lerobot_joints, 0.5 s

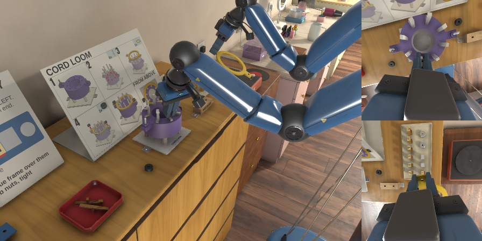R joints 10 25 113 0 -112 0, 596 -306 1196, 44 -8 -90, -18 -98 0, 23. L joints -5 38 83 14 -104 -33, 674 112 1155, 25 -25 -93, -68 -73 1, 7. Torso joints 831. Camera 465 869 1676, 18 -80 -58, -97 -23 2
{"right_j1.pos": 10.1, "right_j2.pos": 25.4, "right_j3.pos": 112.5, "right_j4.pos": 0.0, "right_j5.pos": -111.8, "right_j6.pos": 0.1, "right_grip.pos": 25, "left_j1.pos": -5.2, "left_j2.pos": 37.7, "left_j3.pos": 83.1, "left_j4.pos": 13.5, "left_j5.pos": -104.3, "left_j6.pos": -32.6, "left_grip.pos": 8, "t1.pos": 831.3}

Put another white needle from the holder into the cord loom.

{"right_j1.pos": 10.1, "right_j2.pos": 25.6, "right_j3.pos": 112.2, "right_j4.pos": 0.0, "right_j5.pos": -111.8, "right_j6.pos": 0.1, "right_grip.pos": 10, "left_j1.pos": -4.8, "left_j2.pos": 36.5, "left_j3.pos": 84.6, "left_j4.pos": 14.1, "left_j5.pos": -103.7, "left_j6.pos": -32.8, "left_grip.pos": 0, "t1.pos": 831.1}
